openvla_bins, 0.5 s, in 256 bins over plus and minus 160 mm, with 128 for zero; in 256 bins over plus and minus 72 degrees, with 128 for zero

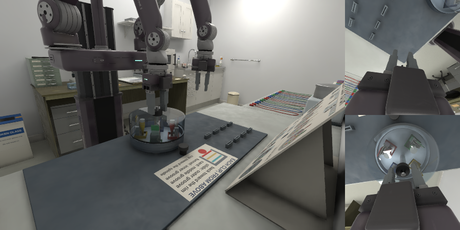R -53 -21 591, -3 94 34, -70 22 -68, 46. L 130 -121 742, -4 94 33, -96 -13 26, 28. Base. Camera 1129, 3 -94 -34

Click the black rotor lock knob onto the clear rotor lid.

171 119 78 128 128 128 126 128 128 128 128 128 128 76 128 128 128
